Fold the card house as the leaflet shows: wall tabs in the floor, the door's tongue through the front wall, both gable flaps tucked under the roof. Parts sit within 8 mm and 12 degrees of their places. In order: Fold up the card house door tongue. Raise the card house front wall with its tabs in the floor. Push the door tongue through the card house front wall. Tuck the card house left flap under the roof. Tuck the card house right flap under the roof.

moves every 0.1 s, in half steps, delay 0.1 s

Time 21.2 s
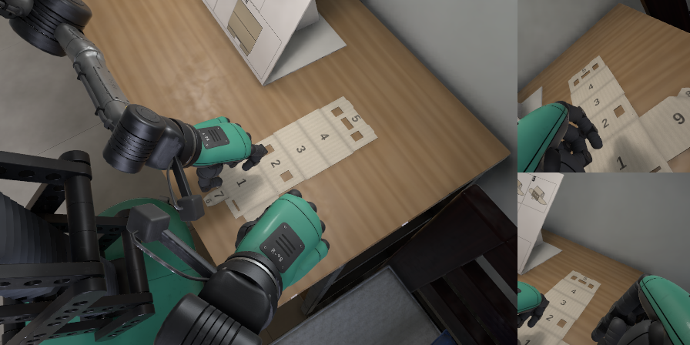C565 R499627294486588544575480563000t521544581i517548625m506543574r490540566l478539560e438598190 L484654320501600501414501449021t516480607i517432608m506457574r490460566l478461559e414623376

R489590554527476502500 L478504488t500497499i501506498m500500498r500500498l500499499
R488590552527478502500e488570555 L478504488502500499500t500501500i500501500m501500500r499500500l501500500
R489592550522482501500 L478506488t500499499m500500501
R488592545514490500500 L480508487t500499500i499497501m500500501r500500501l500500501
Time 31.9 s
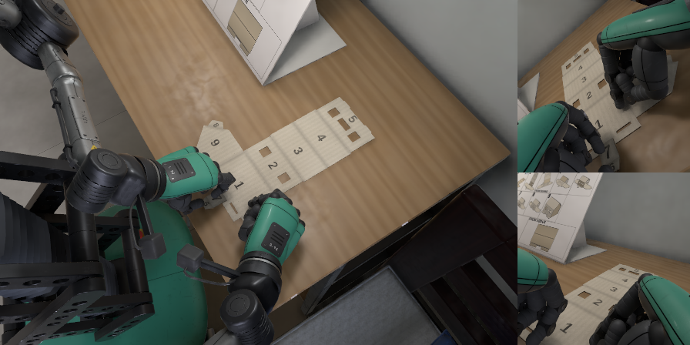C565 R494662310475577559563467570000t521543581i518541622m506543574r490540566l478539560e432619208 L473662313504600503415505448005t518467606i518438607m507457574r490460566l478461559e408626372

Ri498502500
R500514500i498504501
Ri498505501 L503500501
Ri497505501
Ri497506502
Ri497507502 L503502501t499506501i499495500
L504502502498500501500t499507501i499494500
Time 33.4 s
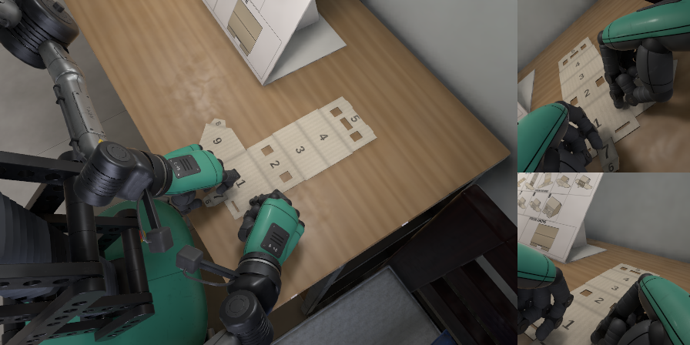C565 R493662310475577559563467570000t521544581i518545624m506543574r490540566l478539560e432619208 L474663314500600500415501448015t517474606i517432608m507457574r490460566l478461559e408626373

Ri496509502
hold
Ri496510503
Ri495512503 L503504501501500497500
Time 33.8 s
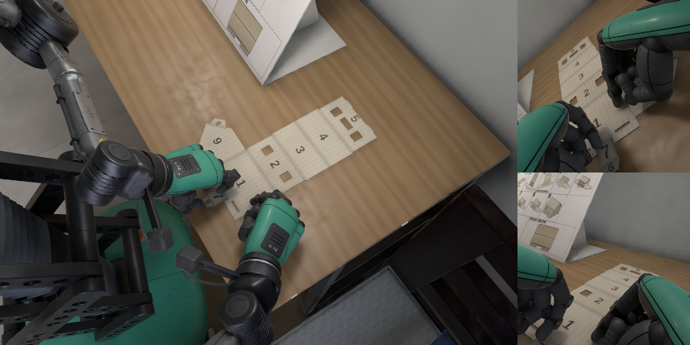C565 R493662310475577559563466570000t521544581i517546623m506543574r490540566l478539560e432619208 L474663314500600500415501448015t517474606i517432608m507457574r490460566l478461559e408626373

Ri495511503 L503510501505500492500
Ri497504500 L501512502506500491500
hold
R500514500
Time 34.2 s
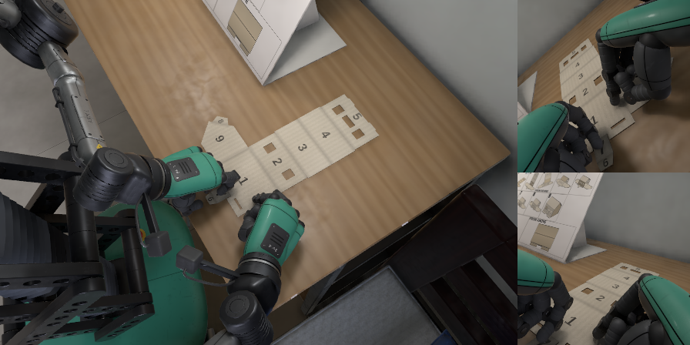C565 R493662310475577559563466570000t521544581i517551625m506543574r490540566l478539560e432619208 L474664314505600503415506448015t517474606i517432608m507457574r490460566l478461559e407626373

R500516500
hold
Ri497503500
L503504501
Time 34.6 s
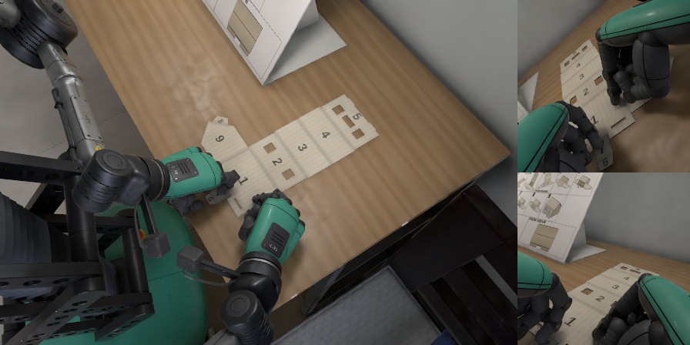C565 R494662310475577559563466570000t521544581i517550625m506543574r490540566l478539560e432619209 L474664314505600503415506448015t517474606i517432608m507457574r490460566l478461559e407626373

L503510501
L503514501
Ri497503500 L500516500
Ri498502500 L500518500t500500501
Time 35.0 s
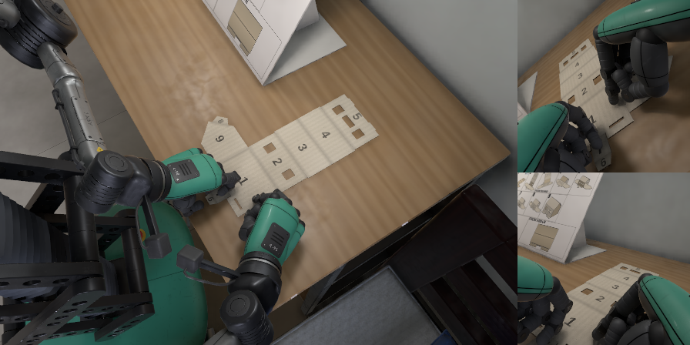C565 R494662310476577559563466570000t521544581i517550625m506543574r490540566l478539560e432619209 L474665314506600503415507448015t517474605i517432607m507457574r490460566l478461559e407627373

L500518500i500500501
L501520502i500500502
Ri498501500 Lt501501502
Lt501501503
Ri498500500
hold
Ri499499499 L503506501499500503500i500500503
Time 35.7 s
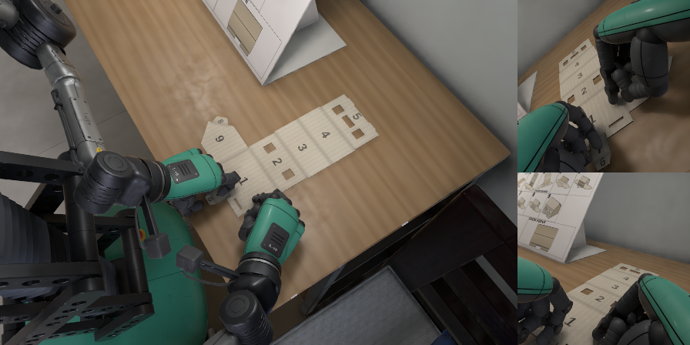C565 R494662310476577559563466570000t521544581i517551625m506543574r490540566l478539560e432619209 L474666314506600503415506448014t516474605i517432607m507457574r490460566l478461559e407627373

Ri499497499 L503514501499502506500t502502504
Ri499498499 L501518502497502507500
Ri499497499 L498520501i499498502
R499516498i499496499 Lt502501502
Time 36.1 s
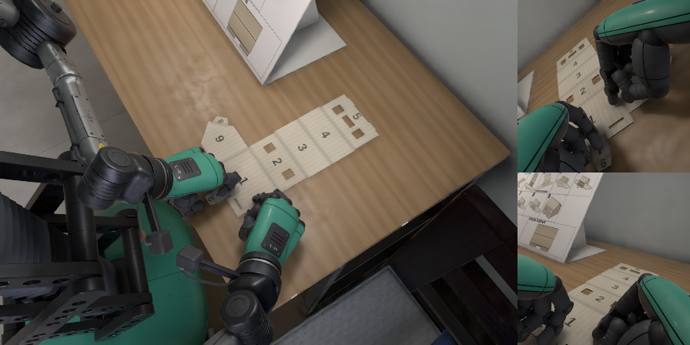C565 R494662310476577559563466570000t521544581i517550625m506543574r490540566l478539560e432619209 L474665314504600501414503448015t517474607i517433607m507457574r490460566l478461559e406627373

hold
hold
Ri500495498 L500520500500500504500t502502501i499497503
L500518500498500508500
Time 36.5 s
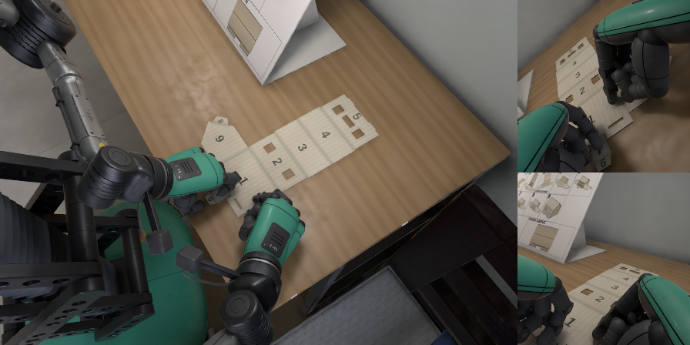C565 R494662310476577559563466570000t521544581i517550625m506543574r490540566l478539560e432619209 L474665314503600501414503449015t517474607i517433607m507457574r490460566l478461559e406627373

hold
Lt502501501
Li499496504
Ri500494498
Lt501497500i500500503
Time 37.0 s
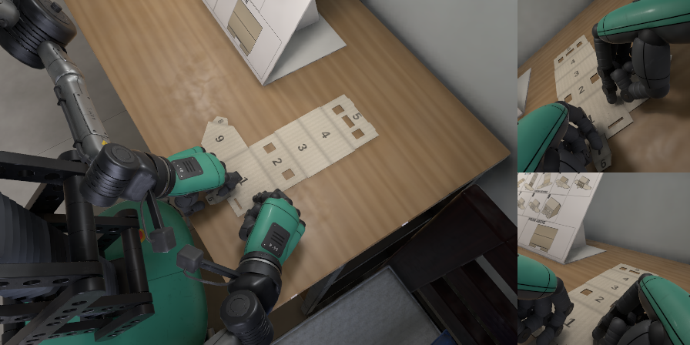C565 R494662310476577559563466570000t521544581i517550625m506543574r490540566l478539560e432619209 L474665314502600500414501448015t518475607i517433606m507457574r490460566l478461559e407627373

Lt500495500i500503502
Ri501493497 Li500504501
Ri501492497 L497518499t499496500
Li500503502
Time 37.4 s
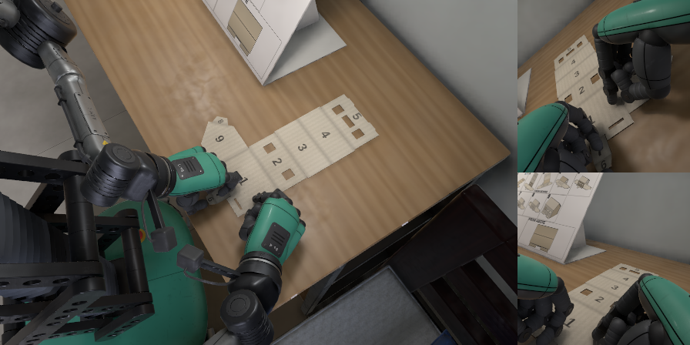C565 R494662311476577560563466570000t521544581i517550625m506543574r490540566l478539560e432619209 L475665314502600500414501448009t518470607i518435606m507457574r490460566l478461559e407627373

Lt500498500i500503502
Ri501492497 Lt500501500
Lt500503500i500503502
hold
Ri501491497 Li500503502
Lt500498499i500500501
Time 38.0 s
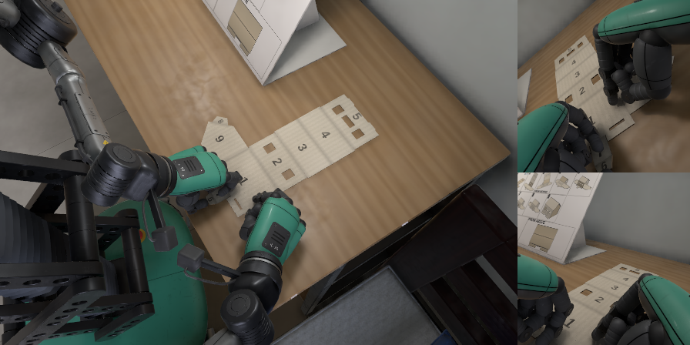C565 R494662311476577559563466570000t521544581i517549625m506543574r490540566l478539560e432619209 L475665315502600500415502448010t517471606i518436606m507457574r490460566l478461559e407627373

Lt500495498i500502500m500500497r500500498l501499498
Ri501493497 Li500503500r500500497
Ri501492497 Li500502501m500500497r500500497l501500497
Lm500500497r500500497l500500498
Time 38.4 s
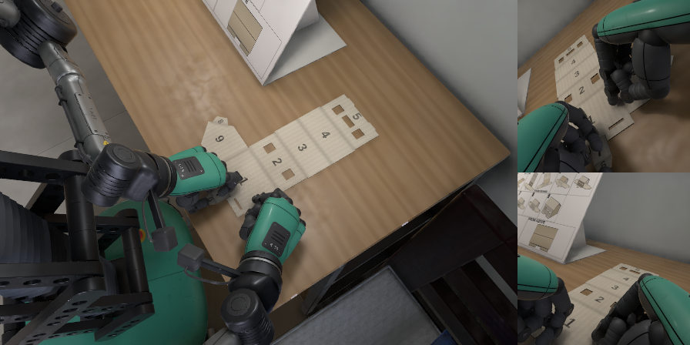C565 R494662311476577559563466570000t521544580i517548624m506543574r490540566l478539560e432619209 L475666314502600500414502448008t517469605i518436605m507456571r490460563l479461557e407627373

Lm500500497r500500497l500500498
Ri501493497 Lm500500497r500500497l500500498
Lt501498500m500500497r500499498l500499498
hold
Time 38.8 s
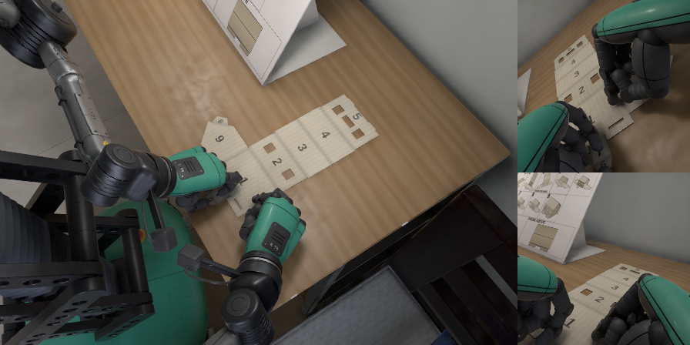C565 R494662311476577559563466570000t521544580i517547624m506543574r490540566l478539560e432619209 L475666314502600500414502448008t517469605i518436605m507456567r490460560l479460554e406627373

R495516496 L496514498499500506500
L496514498496500512500m500499499r500499499l500499499
L497514499492500517500
L497512499491502520500
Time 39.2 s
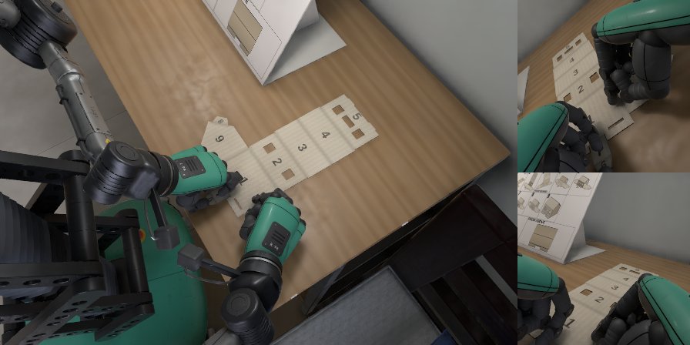C565 R494662311476577560563466570000t521544581i517547624m506543574r490540566l478539560e432619209 L475666314497600497415496448008t518469606i518436605m507456566r490459559l478459553e407627373

L496512498490502521500
L496512498490500521500
L496512498490500521500
L496512498491502523500
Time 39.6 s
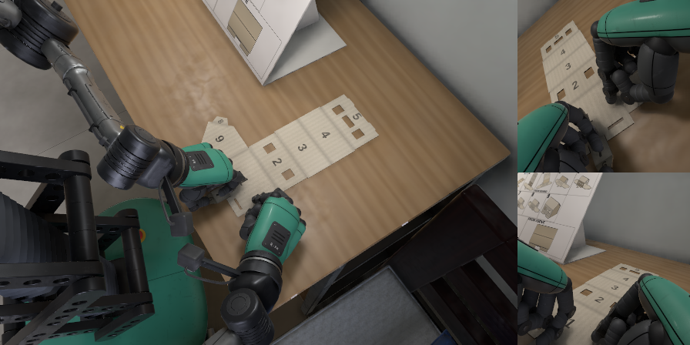C565 R494662311476577560563466570000t521544581i517547624m506543574r490540566l478539560e432619209 L475665314486599490416483449008t518468606i518437605m507455565r490458558l478459553e408626372

L497512499491502523500
L497514499489502524500i500502501
R495518496 L496514498488500522500
Ri500494498 L496516498488500522500e511496502
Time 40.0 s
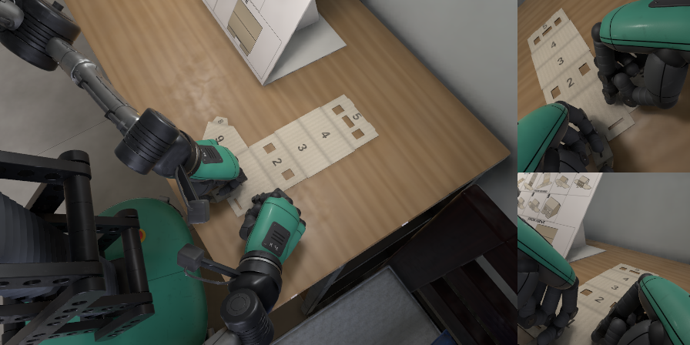C565 R494662311476577560563466570000t521544581i517547624m506543574r490540566l478539560e432619209 L475664315475595484418470451007t518469606i518437605m507455565r490458558l478459553e409626371

L496516498489502524500t500497499e516492506
Ri500495498
Ri500496499
Ri500497499
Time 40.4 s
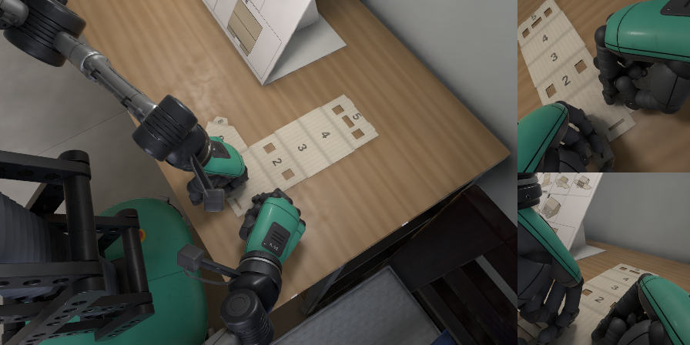C565 R494662311476577560563466570000t521544581i517547624m506543574r490540566l478539560e432619209 L475663315468593480421462452007t518468606i518439605m507455565r490458558l478459553e412625372

hold
R496518498i500495498 L492520495499500506500i500501502
L492514495505500497500m500501502r500500501l501501501
R496516498 L494510494510502486500t500497499r500500502l501501502
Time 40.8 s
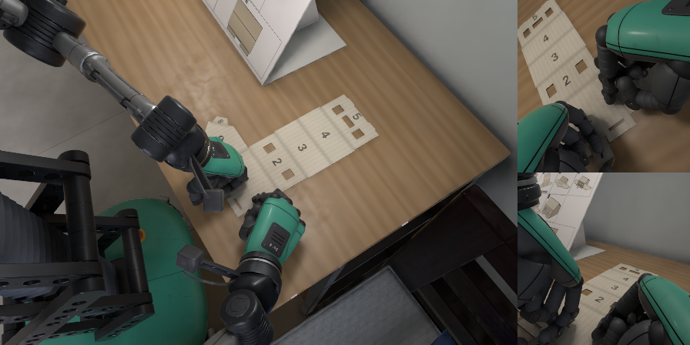C565 R494662311476577560563466570000t521544581i517548625m506543574r490540566l478539560e432619209 L475663315471594481420465451006t518468606i518439605m507456566r490458559l478459553e411625372

L495504496513502480500t500496498i500502500
L498498497516500476500i500502500
Ri500494498 L498496497516500473500t500497499
L495496496516500473500t500502502i499498502m500500506r500500502l500501502
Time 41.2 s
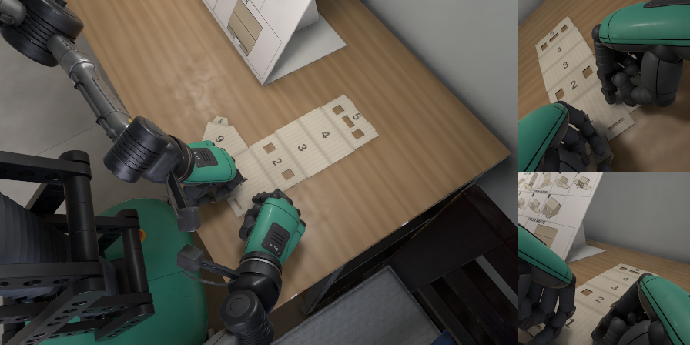C565 R494662311476577559563466570000t521544581i517549625m506543574r490540566l478539560e432619209 L475663314488599493415486449002t517465605i518440606m507457567r490459560l479460555e410625373

L491500494516500473500t500503502m500500504
Ri501493497 L494502494511500484500
Lm500500502r499500502l500500502
hold
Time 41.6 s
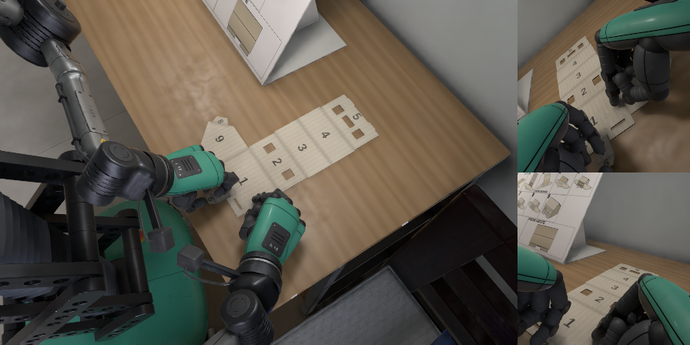C565 R494662311476577560563466570000t521544581i517549625m506543574r490540566l478539560e432619209 L474663314500600500414500448006t517468607i518438608m507457572r490459563l479461557e409626373

Ri501492497 L500500500502500499500m500500502r500500502l500500502
L496496498503500493500r500500502
L494494494505500490500
Ri501493497 Lr500501501
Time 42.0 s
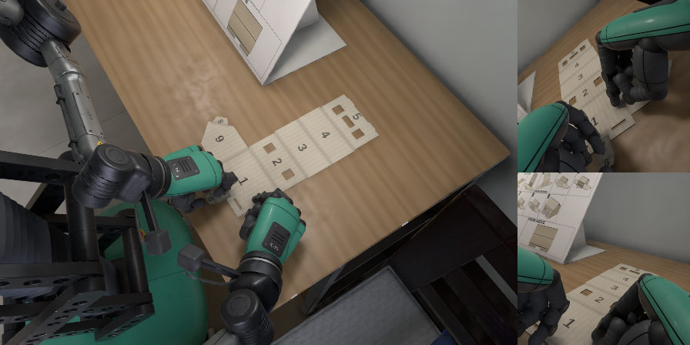C565 R494662311476577559563466570000t521544581i517548625m506543574r490540566l478539560e432619209 L473662313505600503414506449006t517468607i518438608m507457574r490459565l478461559e408626373

hold
hold
Ri501492497 L501500502499500503500t500504500i500496500
L502502503498500504500t500506501i499494500
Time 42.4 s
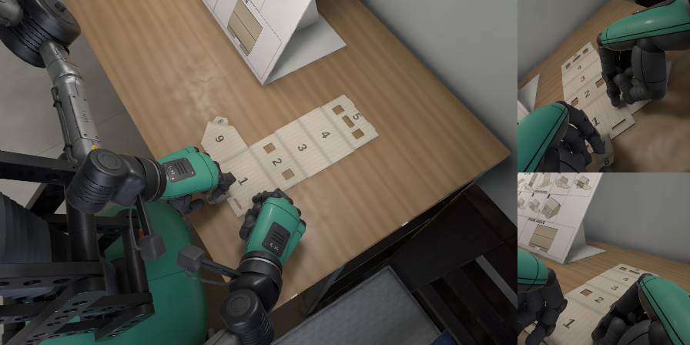C565 R494662311476577560563466570000t521544581i517548625m506543574r490540566l478539560e432619209 L473662313504600503414505448009t517470607i518436608m507457574r490460566l478461559e408626373

Ri501492497 L504502502498500504500
Ri501493497 L504502502498500504500t500503500
L503500501498500504500t500501499
L501502502498500504500
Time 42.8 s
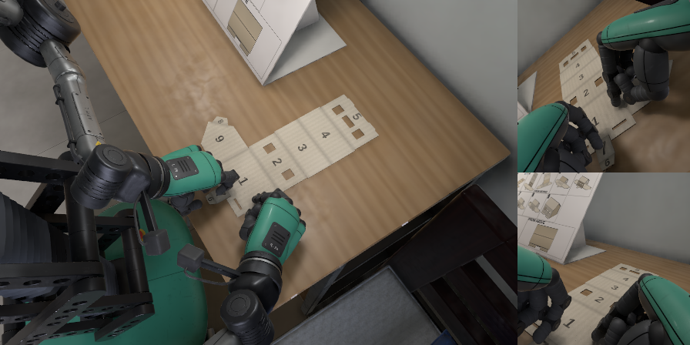C565 R494662311476577560563466570000t521544581i517548625m506543574r490540566l478539560e432619209 L474663314502600501414502448015t517474607i517432608m507457574r490460566l478461559e408626373

L502502503498500504500
Ri501493498
L503500501499500503500
Ri501493497
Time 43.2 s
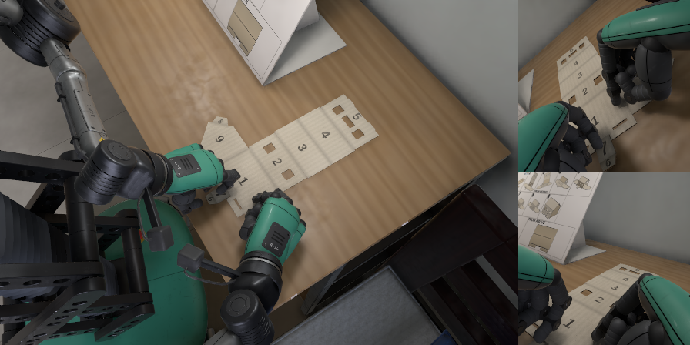C565 R494662311476577560563466570000t521544581i517548625m506543574r490540566l478539560e432619209 L474663314500600500414500448015t517474607i517432608m507457574r490460566l478461559e408626373

Ri501492497
Ri501491497
L500502500501500497500
Ri501493497 L500506500505500492500
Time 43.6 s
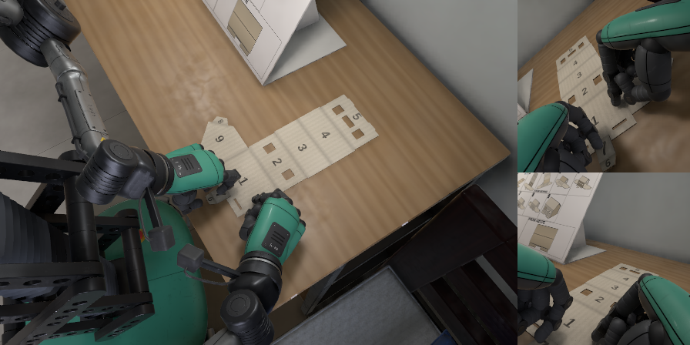C565 R494662311476577559563466570000t521544580i517547624m506543574r490540566l478539560e432619209 L474663314500600500414500448015t517474607i517432608m507457574r490460566l478461559e408626373

L500512500509500487500
R495516496 L502510499507500489500
hold
L500500500
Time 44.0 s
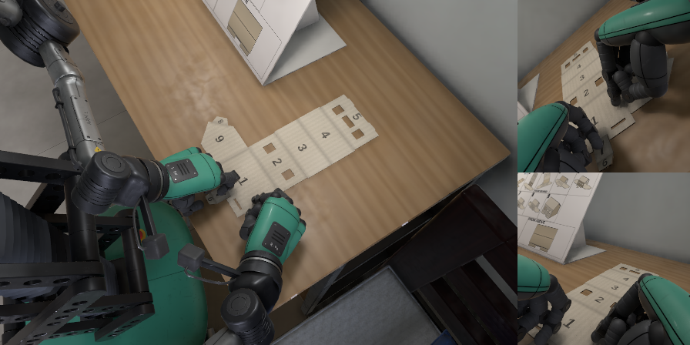C565 R494662311476577560563466570000t521544581i517547624m506543574r490540566l478539560e432619209 L474664314507600504415508449015t517474607i517432608m507457574r490460566l478461559e408626373

hold
hold
L502506499
Ri500495498 L502512499
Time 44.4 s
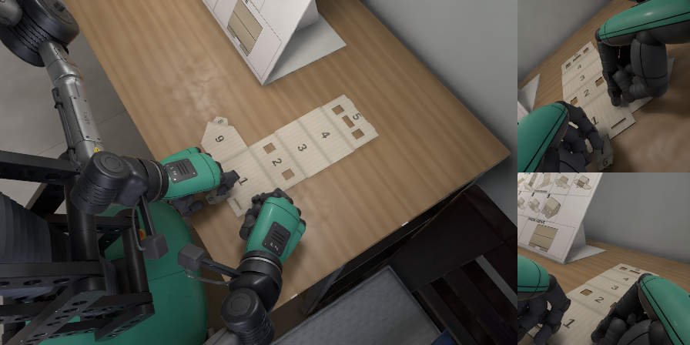C565 R494662311476577560563466570000t521544581i517547624m506543574r490540566l478539560e432619209 L474665314507600504415508449015t517474607i517432608m507457574r490460566l478461559e407626374

L500514500
L500516500
Ri500495498 L500518500
L501520502
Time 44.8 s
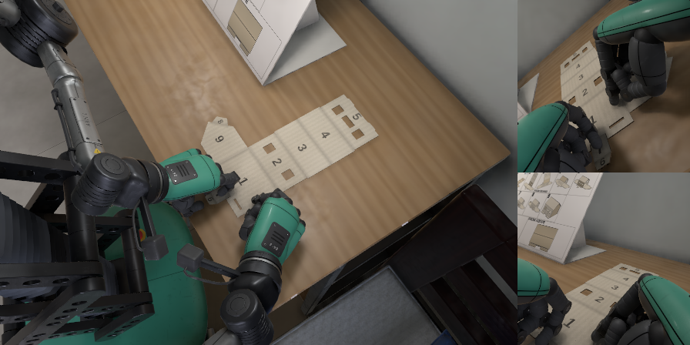C565 R494662311476577559563466570000t521544581i517547624m506543574r490540566l478539560e432619209 L474665314508600504415508448014t516473605i517432607m507457574r490460566l478461559e407626373

R498518497
Ri500496498 L501518502t501502503
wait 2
L503508501499500503500
L501516502497500507500t502503504
L501518502499500506500i500501501
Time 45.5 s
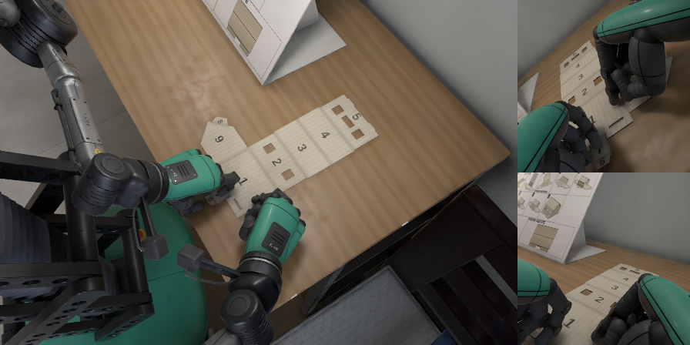C565 R494662311476577560563466570000t521544581i517547624m506543574r490540566l478539560e432619209 L474665314506600503415507448014t516473606i517432607m507457574r490460566l478461559e407626373

Li500500502
hold
Lt502503503
hold
Ri500497499 L500518500500500504500t502503503
L500516500498500508500i499499502
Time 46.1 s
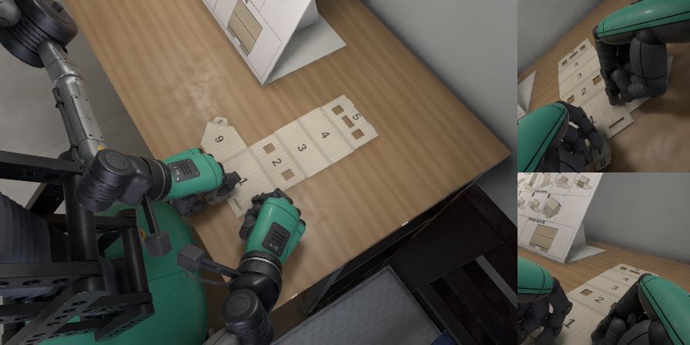C565 R494662311476577560563466570000t521544581i517547624m506543574r490540566l478539560e432619209 L474665314505600502415505448015t517474606i517433607m507457574r490460566l478461559e407626373

hold
Ri500498499 Li499498503
R496516498
Ri499499499 Li499497503
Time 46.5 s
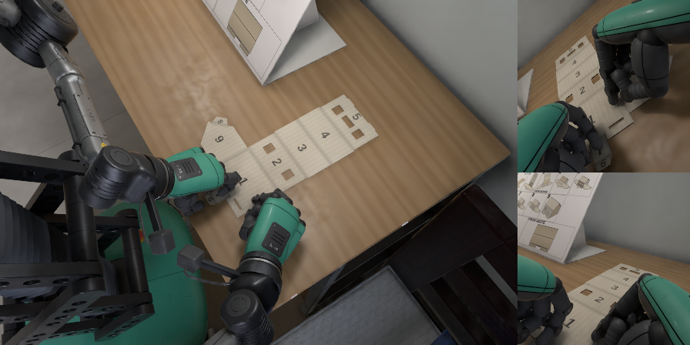C565 R494662311476577559563466570000t521544581i517547624m506543574r490540566l478539560e432619209 L474665314503600501415503448015t517474607i517433607m507457574r490460566l478461559e407626373

Lt503502502
Ri499500500 Lt502498501i500501502
Lt501495500i500504501
Ri499501500
hold
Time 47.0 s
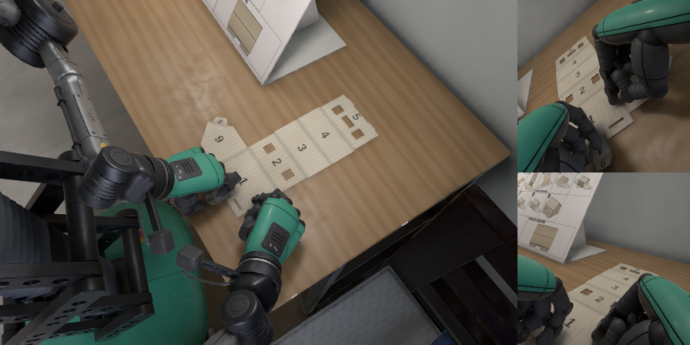C565 R494662310476577559563466570000t521544581i517548624m506543574r490540566l478539560e432619209 L474665314503600501415503448010t517471606i518435606m507457574r490460566l478461559e407626373

Ri499501500 Lt500498500i500504501
L497516499t500498500
Lt500498500
Ri499502500 Lt500497500i500503501
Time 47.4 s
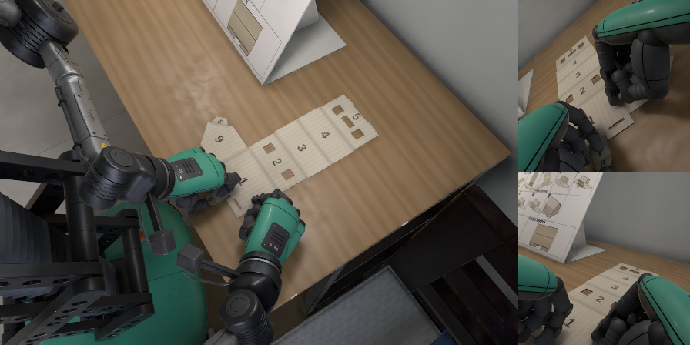C565 R494662311476577559563466570000t521544581i517548624m506543574r490540566l478539560e432619209 L475665314503600501415503448007t517468606i518436606m507457574r490460566l478461559e407626373

Ri499503500 Lt500502500
hold
Ri498504500 Lt501500500i500500501
Lt500497499i500502500m500500499r500500498l501500499
Ri498505501 Lt500496499i500503500m500500497r500500497l501500497
Ri498505501 Lr500500497
R499516498i498506501 Lm500500497r500500497l501500497
